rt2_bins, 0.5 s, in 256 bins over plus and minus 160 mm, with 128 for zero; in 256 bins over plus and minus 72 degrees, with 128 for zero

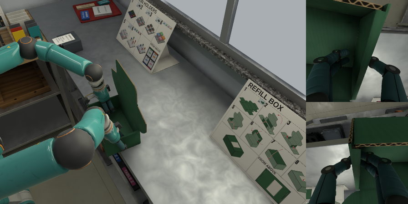R 571 -128 42, 37 -1 -93, 7 100 1, 5, tips 0 -13 145, 12 9 145, -12 8 146. L 604 98 31, 12 4 -99, -1 100 4, 34, tips 0 25 144, 12 -26 145, -12 -26 146. Base. Camera 333 -738 948, 37 59 -72, 84 -54 0

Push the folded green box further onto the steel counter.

0 129 128 129 127 128 128 255 128 128 128 128 128 128 128 128 128 123 130 132 127 118 125 188 128 124 127 128 130 128 128 131 128 128 128 128
